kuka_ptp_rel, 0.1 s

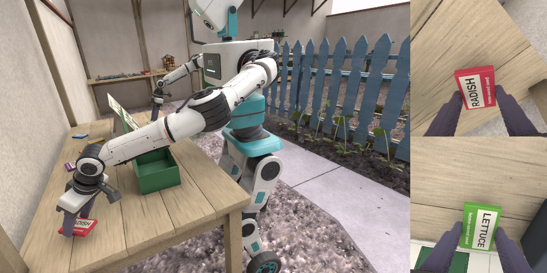R joints 100 97 -122 95 -90 49 -10, 393 -566 57, 34 4 -94, -12 99 0, 55. L joints 77 37 -96 51 -79 43 -21, 702 291 59, 45 -25 -86, 50 87 1, 55. Torso joints 383. Base. Camera 452 855 510, -26 -88 -40, -95 32 -8

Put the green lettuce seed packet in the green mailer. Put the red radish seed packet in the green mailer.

R: PTP_REL {A1 0.95, A2 1.02, A3 2.49, A4 3.23, A5 -1.25, A6 3.44, A7 2.63}
R: GRIP(51.5)
L: PTP_REL {A1 2.44, A2 3.36, A3 -0.68, A4 5.98, A5 -1.16, A6 1.23, A7 2.58}
L: GRIP(51.4)
